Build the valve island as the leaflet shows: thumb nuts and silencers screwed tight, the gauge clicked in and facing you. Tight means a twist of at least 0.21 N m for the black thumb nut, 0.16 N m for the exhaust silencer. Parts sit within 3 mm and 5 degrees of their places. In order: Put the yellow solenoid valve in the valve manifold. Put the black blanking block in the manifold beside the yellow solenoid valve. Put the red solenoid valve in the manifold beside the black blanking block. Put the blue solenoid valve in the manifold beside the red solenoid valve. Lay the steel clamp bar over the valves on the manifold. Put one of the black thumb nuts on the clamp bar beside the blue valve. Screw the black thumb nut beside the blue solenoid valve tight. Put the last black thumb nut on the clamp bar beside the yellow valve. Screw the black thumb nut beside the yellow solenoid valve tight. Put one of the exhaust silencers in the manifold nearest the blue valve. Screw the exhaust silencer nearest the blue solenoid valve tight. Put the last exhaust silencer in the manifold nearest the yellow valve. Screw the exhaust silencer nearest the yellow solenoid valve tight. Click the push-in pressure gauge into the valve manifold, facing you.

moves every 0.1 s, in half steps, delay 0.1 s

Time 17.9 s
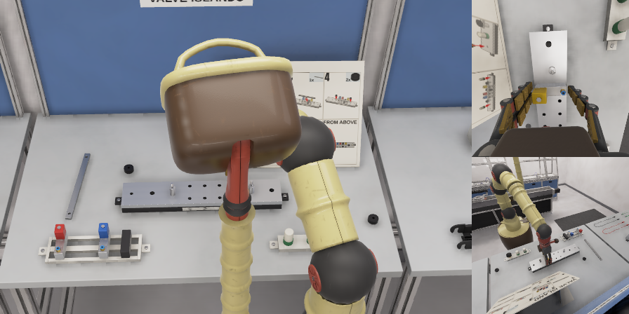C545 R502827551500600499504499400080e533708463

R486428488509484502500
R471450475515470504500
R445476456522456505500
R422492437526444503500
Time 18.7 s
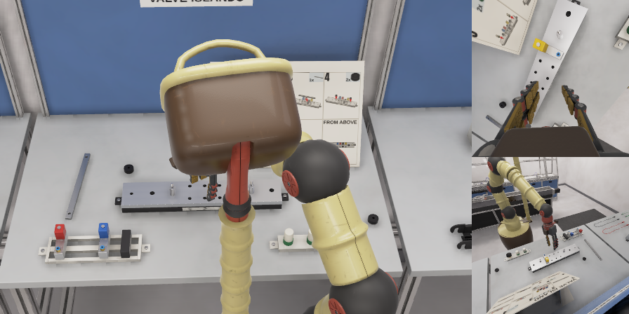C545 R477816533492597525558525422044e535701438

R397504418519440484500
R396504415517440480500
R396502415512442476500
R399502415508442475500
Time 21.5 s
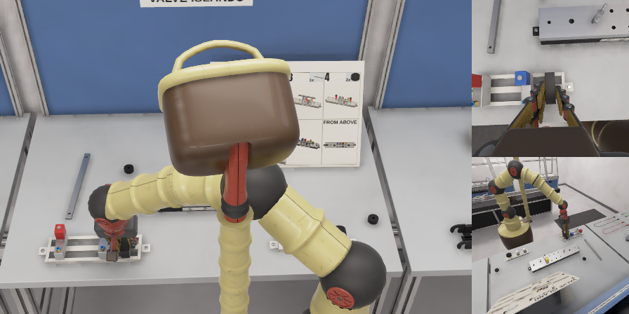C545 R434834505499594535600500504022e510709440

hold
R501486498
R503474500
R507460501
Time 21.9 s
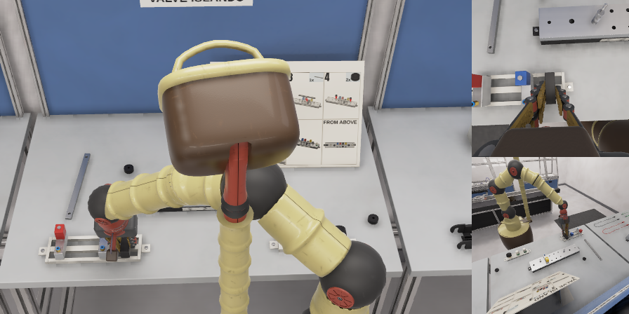C545 R434833505499594535600500504021e511708440

R519456508
R542464528
R568478550
R594486569
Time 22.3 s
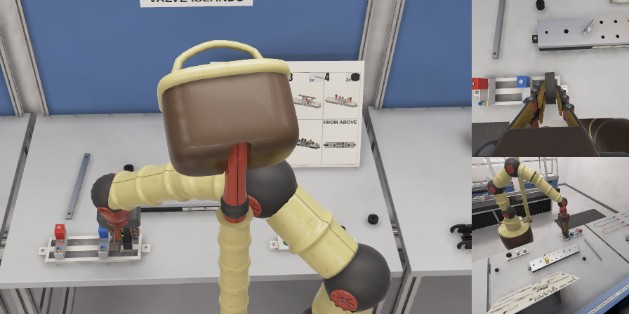C545 R439826509498594535600500504021e518705439

R609486579
R615484584
R616484585
R618486584e537500513
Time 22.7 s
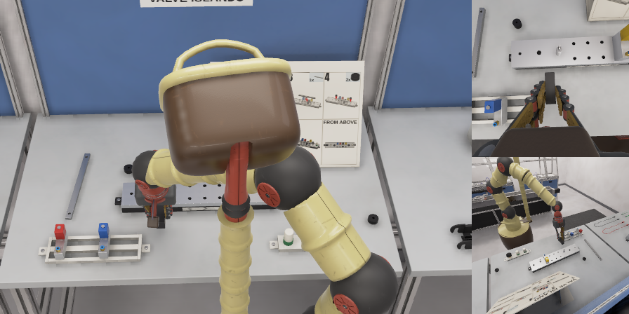C545 R461824526498594534600501504021e527702441

R616486582
R610488577
R597488571
R571500549
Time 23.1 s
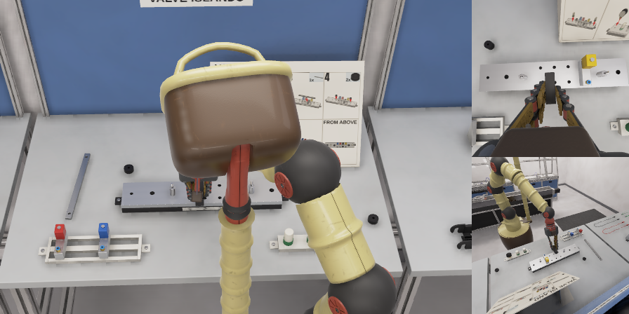C545 R484822542498594534600501504021e534701444

R544508529
R518508513
R506504502
hold
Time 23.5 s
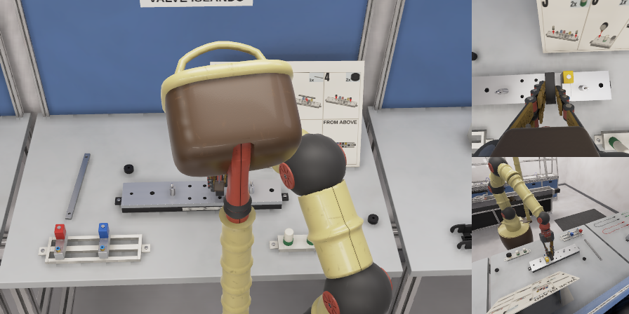C545 R492824548499594534600500504021e534702446

R503498497
hold
hold
hold
hold
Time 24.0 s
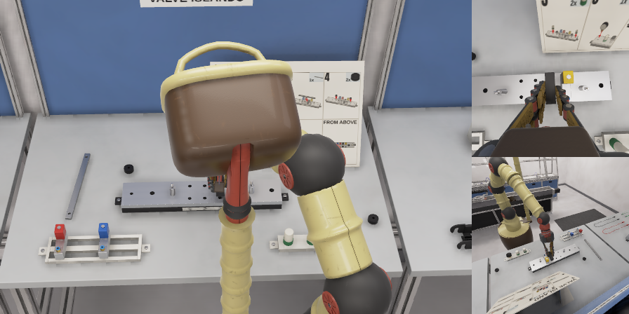C545 R492825548499594535600500504021e534702446

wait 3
R501498498
R501502498502500501500
R501506496
R501508496
R503508497
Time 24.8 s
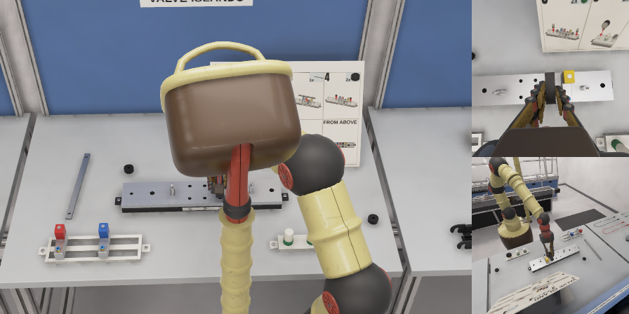C545 R492826548498594535600500504021e534703447

R501508498
R501508498
R503508497
R503510497
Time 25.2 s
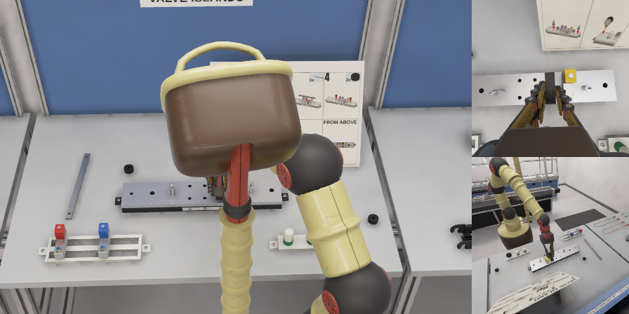C545 R492829548498594535600500504021e533703448

R503508497
R501496498
hold
hold
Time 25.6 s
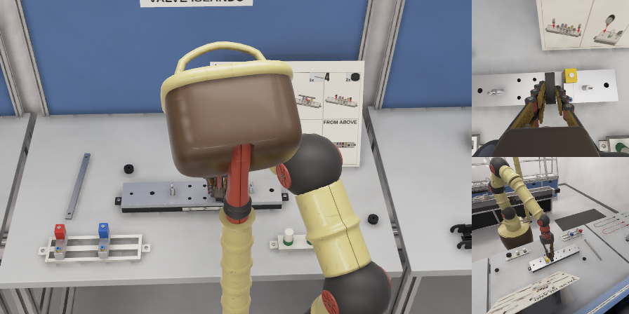C545 R492829548499594535600500504021e533703448

hold
hold
hold
R503496497500500500514
R503496497500500500505
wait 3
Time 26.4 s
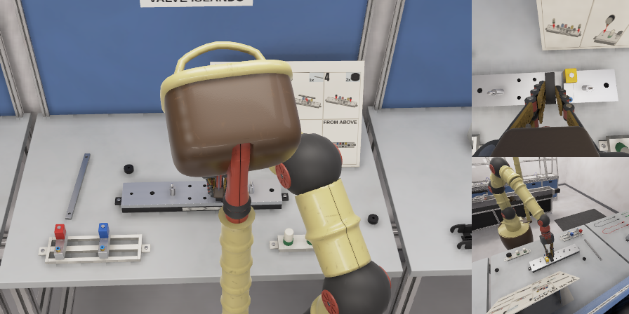C545 R492829548499594535600500504026e533703448

hold
R503498500
hold
hold
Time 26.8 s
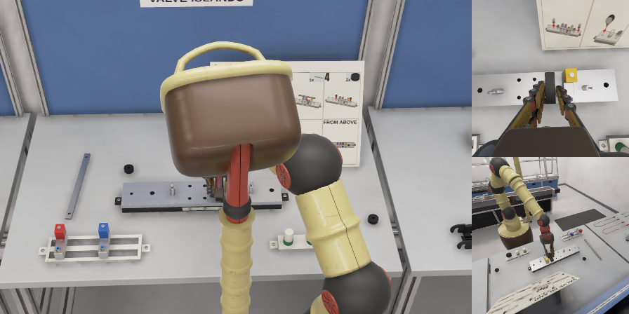C545 R492829548499594535600500504026e533703448

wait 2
R502488494
R501478490
R494462482
R482454472502500501514
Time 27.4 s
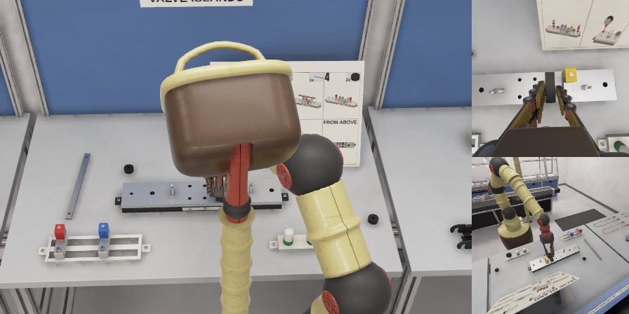C545 R491827547499594535600500504026e534702445

R454460461
R425476452
R399490446
R387492441500498500500
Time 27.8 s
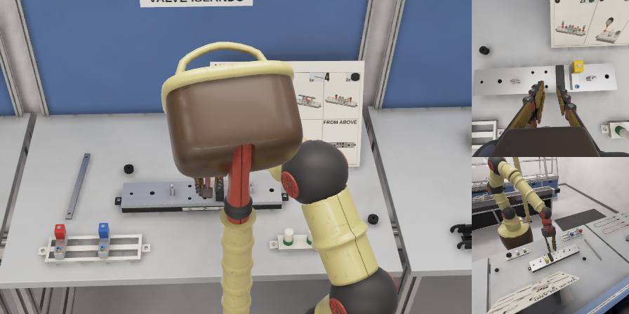C545 R480820539498593536600500504033e532701441

R381492436
R382490435502500501500
R382492435
R382490435
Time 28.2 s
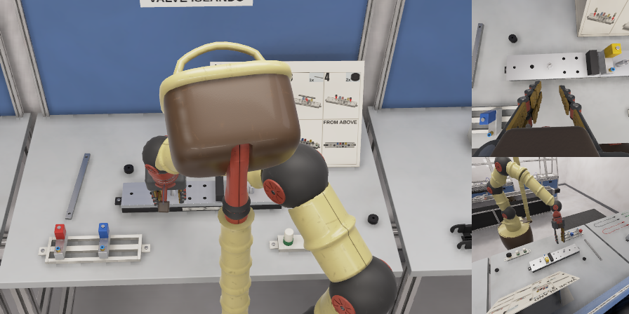C545 R455819526499593537600499504040e523703441

R381490436500498503500
R380490435
R380490435
R382490435
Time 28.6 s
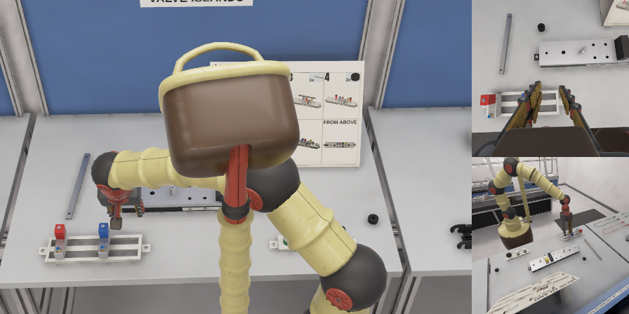C545 R430818513499593538600499504040e510706441

R384492436502498501500
R385492437
R395496445
R411500456500500503500
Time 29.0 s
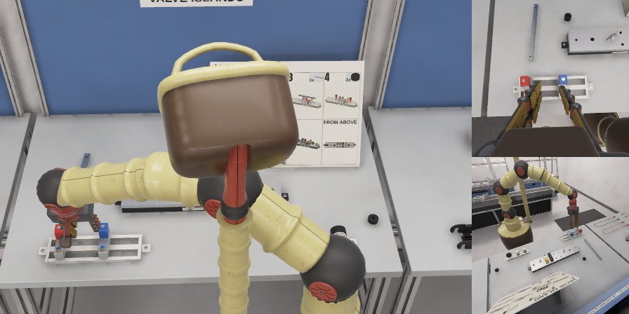C545 R405817501499592539600499505040e495712439

R441512477
R470518493
R490516502
R500508503
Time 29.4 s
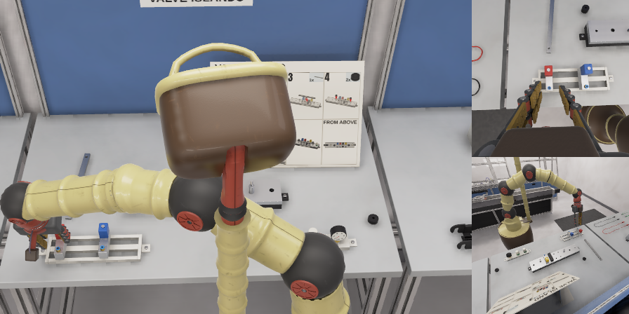C545 R394820497499592539600499505040e488716439

hold
hold
hold
R502510504
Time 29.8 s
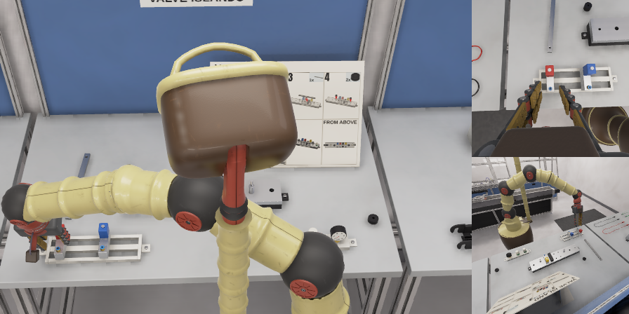C545 R394821497498592539600500505040e488716439

R502524510
R503540515
R502546520
R503542518
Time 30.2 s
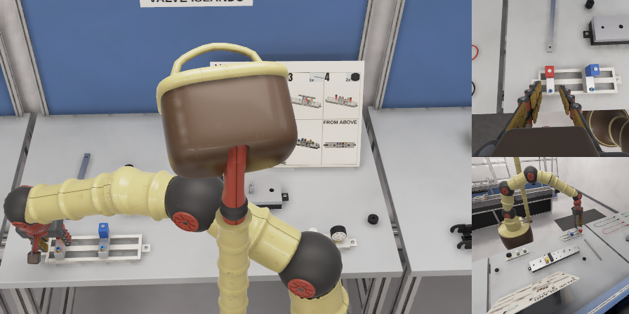C545 R394827500498592539600500505040e485719442

R502532513502500501474
R502518507
R503508503
R502500501
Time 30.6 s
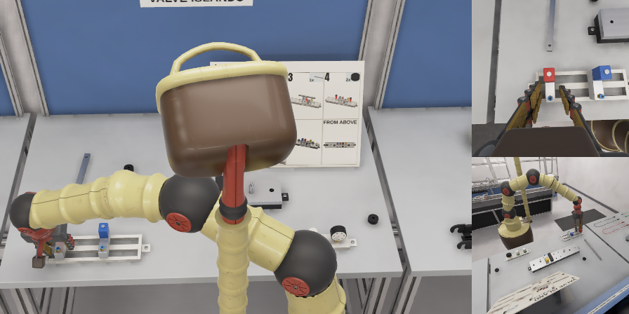C545 R394834502498592539600500505039e484722443

hold
hold
hold
hold
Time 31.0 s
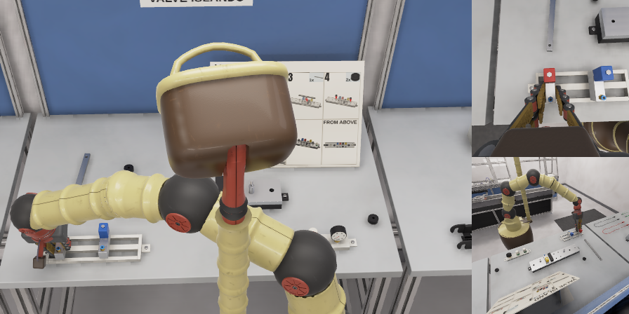C545 R394835503498592539600500505022e483722443

R503486497500500500492
R504474498
R506442500
R512418502
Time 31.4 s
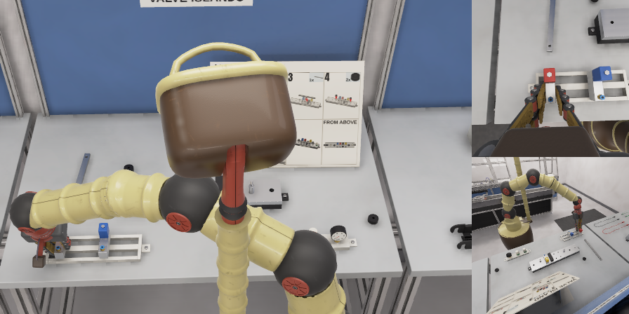C545 R394832503498592539600500505021e485720443

R529402512
R555410525
R583436541
R605464552
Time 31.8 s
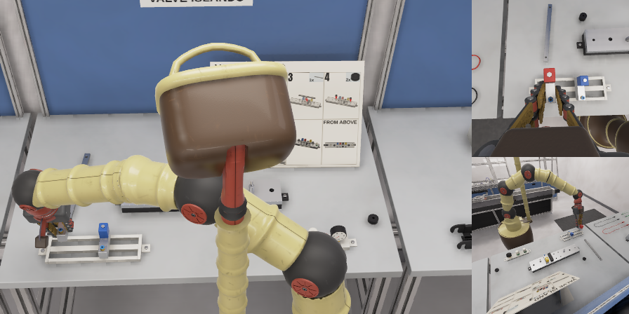C545 R401814506497592539600501505021e497711442

R616486558
R620492559
R621496558
R620496559
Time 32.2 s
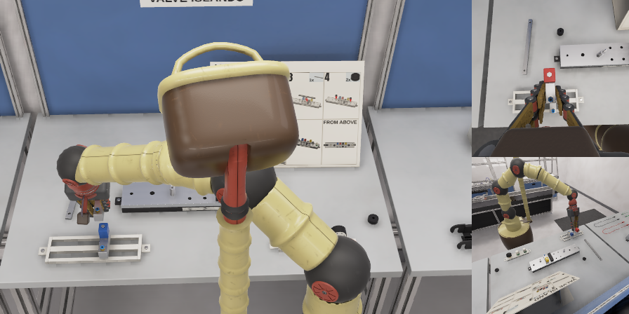C545 R425812519497592539600501505021e512704442

R620496559
R620496559
R621494558
R621496558
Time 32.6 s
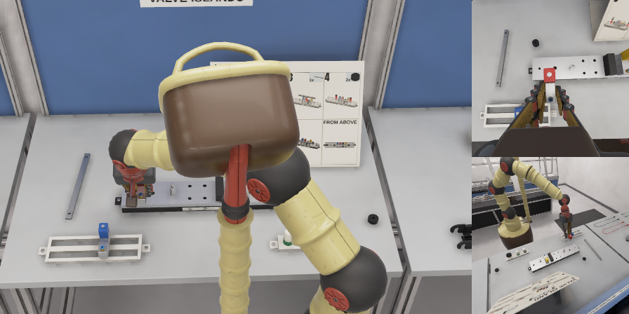C545 R450812531497592539600501505021e524701442

R620500559
R614508557
R598522548
R577538536
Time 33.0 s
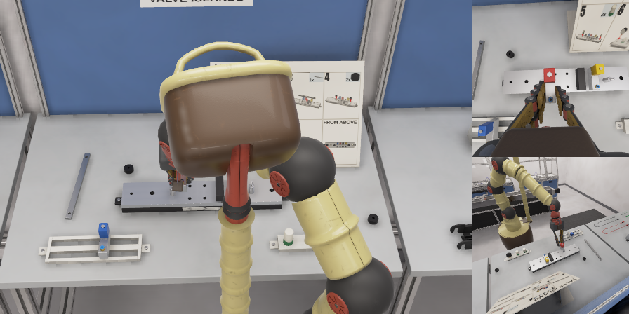C545 R473813543497592539600501505021e532700443

R547548522
R522546508
R507532501
R503516497
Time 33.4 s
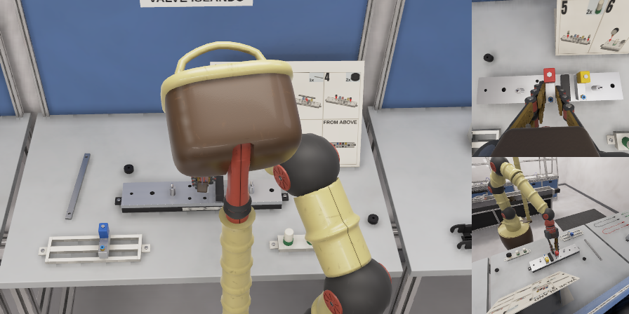C545 R482823547498592539600500505021e531702447

R500502497
hold
hold
hold
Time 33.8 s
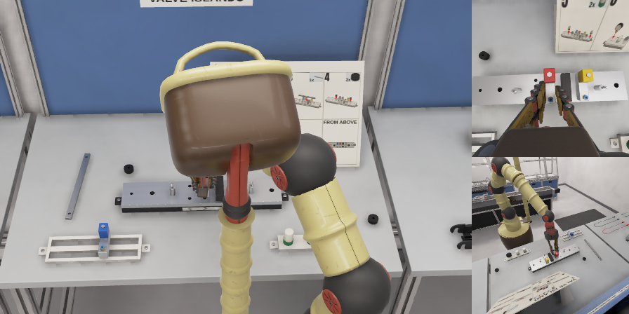C545 R482825547498592539600500505021e531702447

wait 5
R503498500
R501502498503500500500
R503506497
R503508497
R503508497
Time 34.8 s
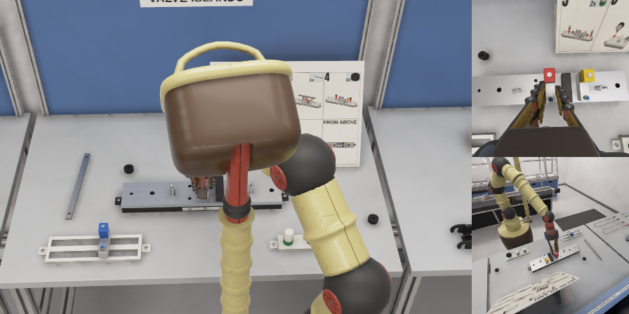C545 R482826547498592540600500505021e530703447

R501508498
R501508498
R503508500
R503508500
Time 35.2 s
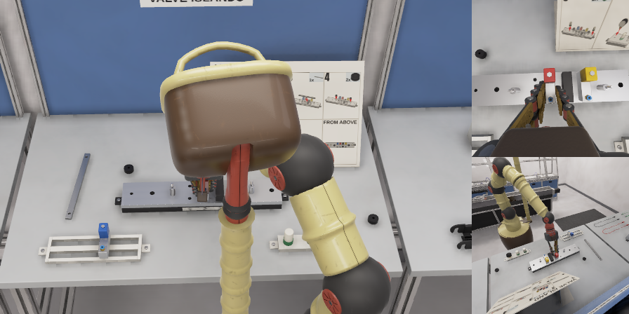C545 R482829547498592540600500505021e530704448

R503506500
hold
R501496498
hold
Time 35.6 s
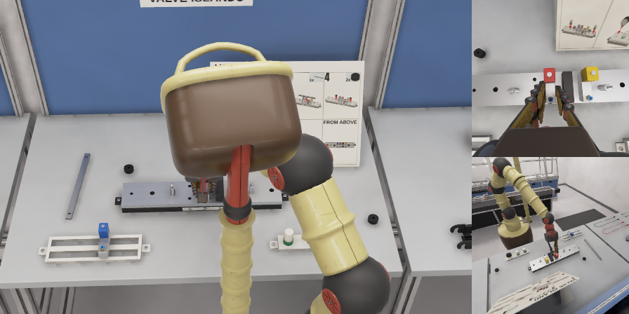C545 R482829547498592539600500505021e530704449

hold
hold
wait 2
R503496500502500501515
R503496500502500501505
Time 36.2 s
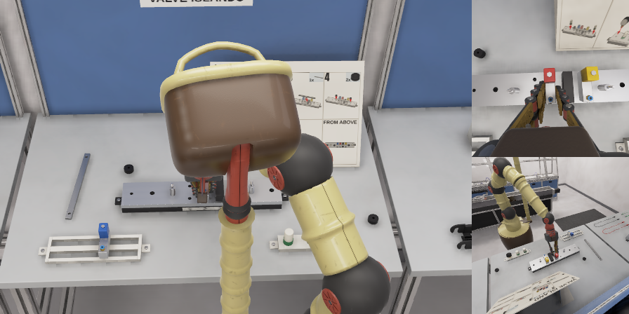C545 R482829547498592540600500505021e530704448

hold
hold
R503498497
hold
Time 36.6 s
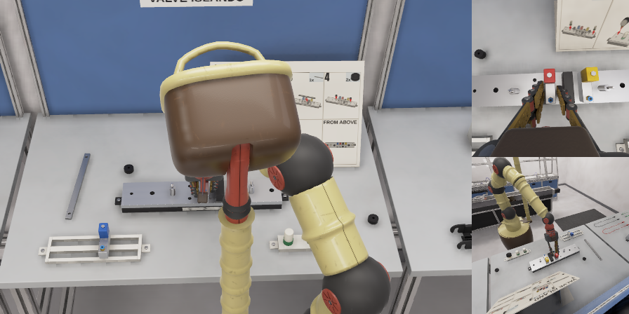C545 R482829547498592540600500505026e530704448

hold
hold
R502486494
R502474488
R494460476
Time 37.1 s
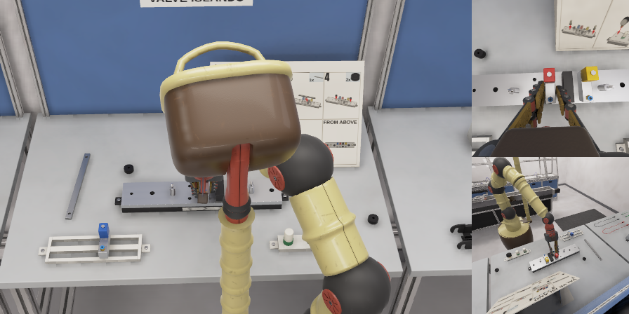C545 R482828546498592540600500505026e531703447

R480456462498500499514
R450464447
R421480433
R400492421497500500500
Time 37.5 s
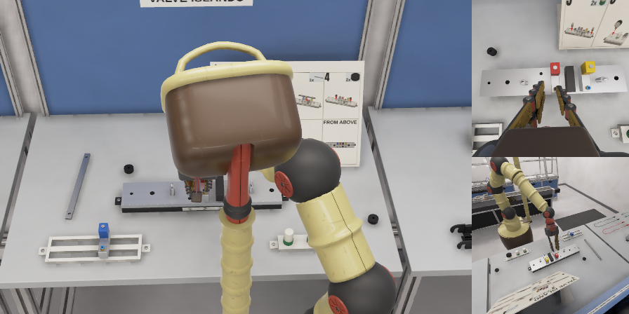C545 R475821538498592540600500505026e530701441

R391494416
R389494411496500502500
R387492410
R387492410
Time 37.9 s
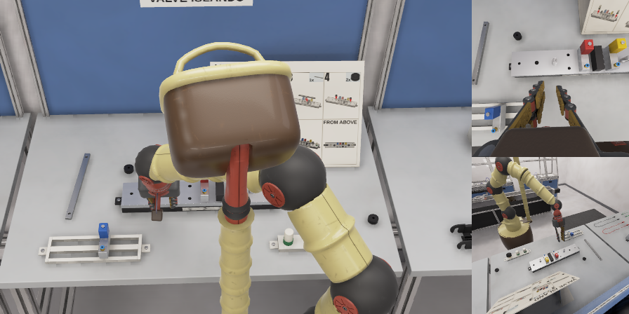C545 R452820521499592539600500504030e523702439

R386492412496498502500
R392494417
R404496427
R432502448
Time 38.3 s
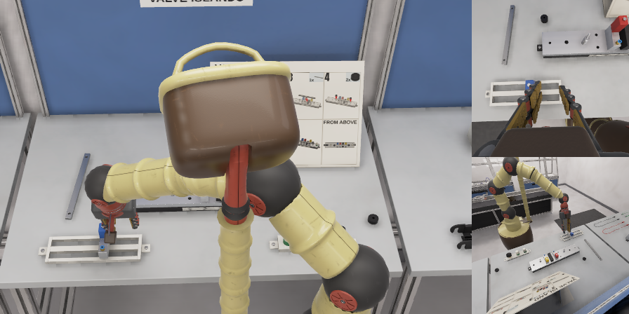C545 R429819504499593538600499505040e512705437

R459506471496500502500
R483506489
R497504497499500502500
hold
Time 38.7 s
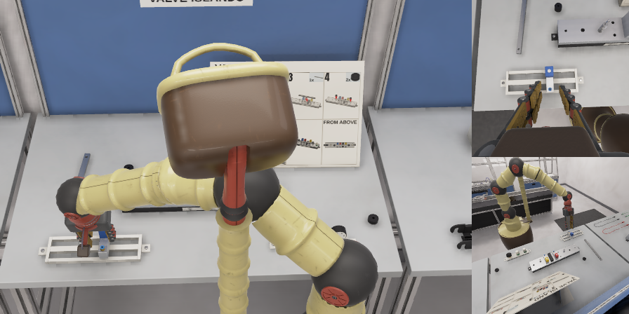C545 R421821499499593536600500505040e507706437

hold
hold
hold
R502510504
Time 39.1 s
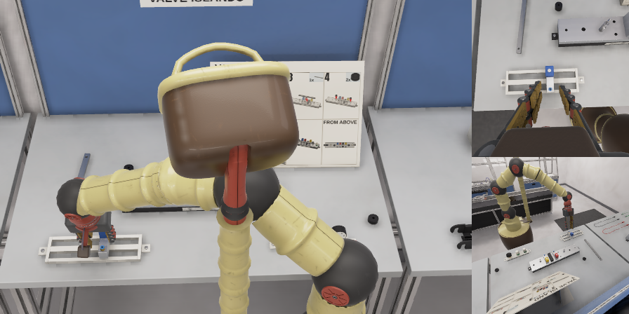C545 R421821499498593537600500505040e507706437

R499524510
R500540516
R500546518
R503544515
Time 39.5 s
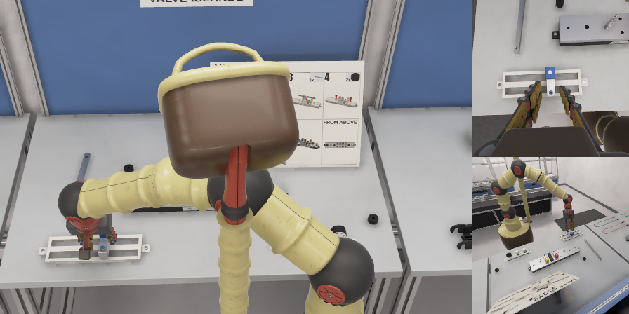C545 R421829502498593536600500505040e504709440

R502532513502500501474
R502518507
R503508503
hold
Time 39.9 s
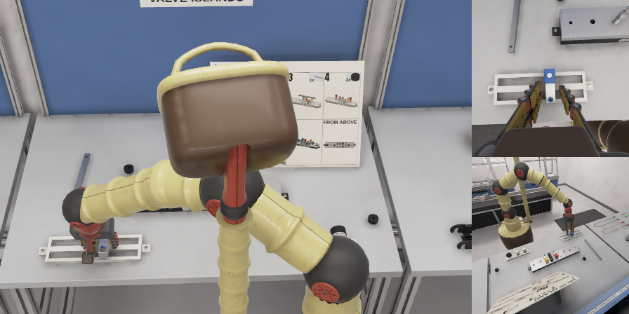C545 R421834504498593537600500505040e502712441

R503498500
hold
hold
hold
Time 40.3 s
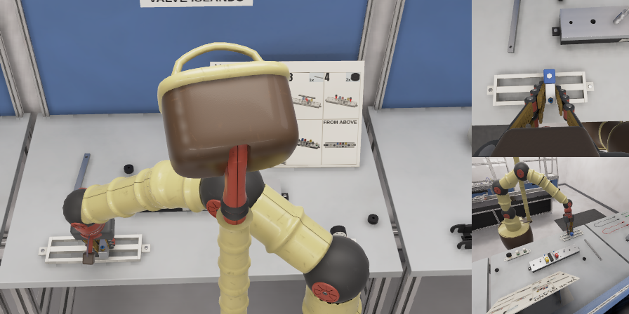C545 R421834504498593537600500505022e502712442

R501484498
R501470498500500500492
R506442502
R518424510
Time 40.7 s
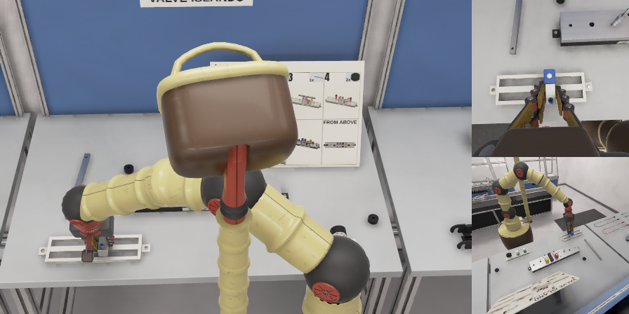C545 R421829505498593537600500505021e504710441

R542428530
R568450552
R590468573
R602474584
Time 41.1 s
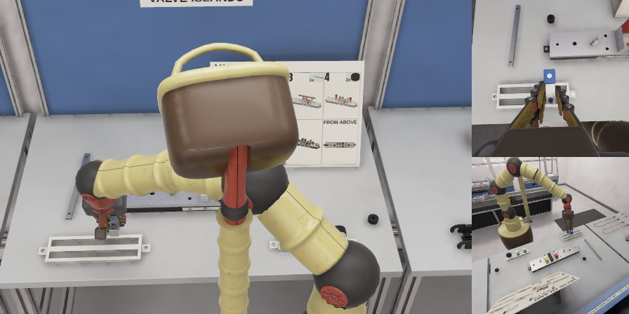C545 R433819515498593536600501505021e514704441

R608478589
R610478587
R610480587
R607484587
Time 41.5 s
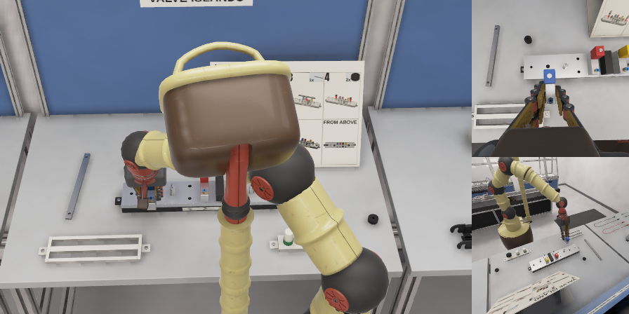C545 R455815533497593536600501505021e524701443

R595502577
R576522562
R550542537
R524546518
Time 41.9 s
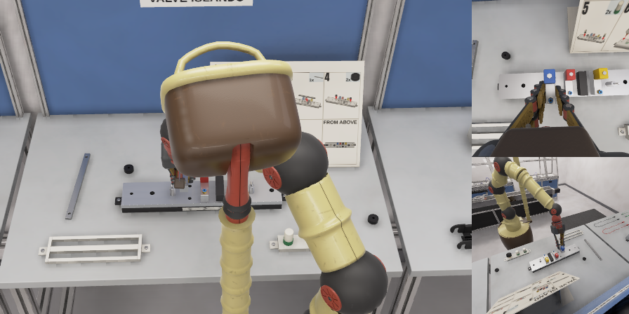C545 R471819546498593536600501505021e527702448

R509534505
R501518498
R503504497
hold
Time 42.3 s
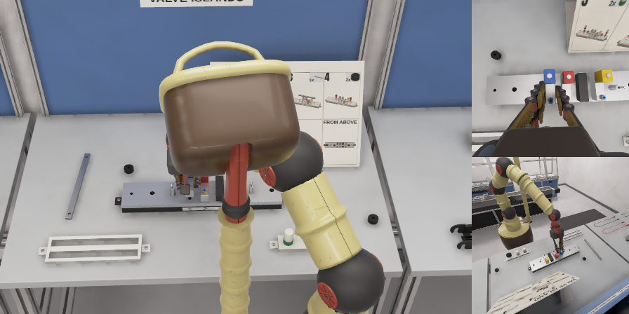C545 R472825547498593537600500505021e526703450

hold
hold
hold
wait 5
R500500497
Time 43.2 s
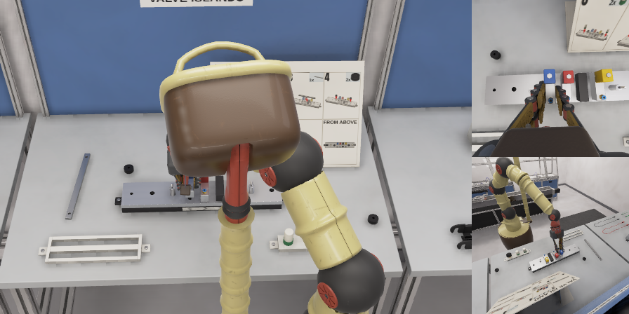C545 R472825547498593537600500505021e526704450

R501506496
R501508496
R503508497
R501508498
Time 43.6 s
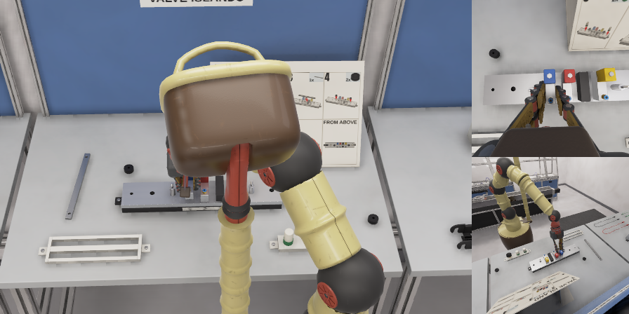C545 R472827547498593537600500505021e525704451

R503508497500502500500
R503508497
R503508497
R503508497
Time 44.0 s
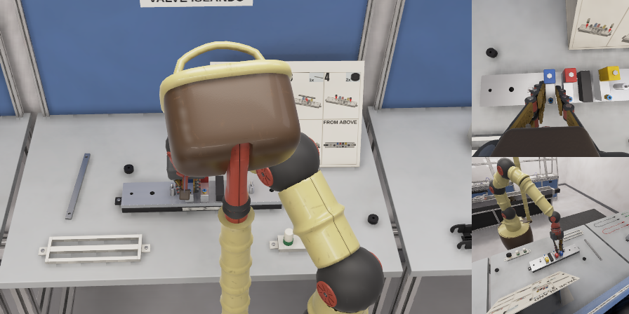C545 R472829547499593537600500504021e524705452

hold
R501496498
hold
hold
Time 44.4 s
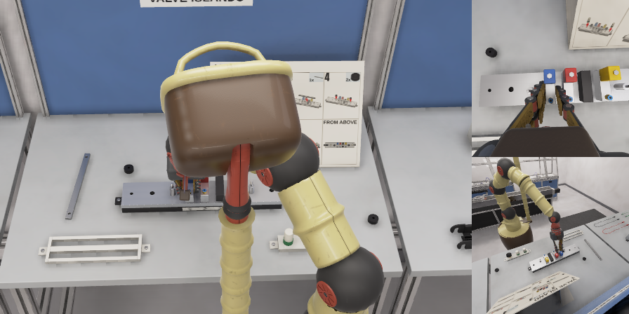C545 R472829547499593537600500504021e524705452

hold
hold
hold
R503496497500500500515
R503496497500500500505
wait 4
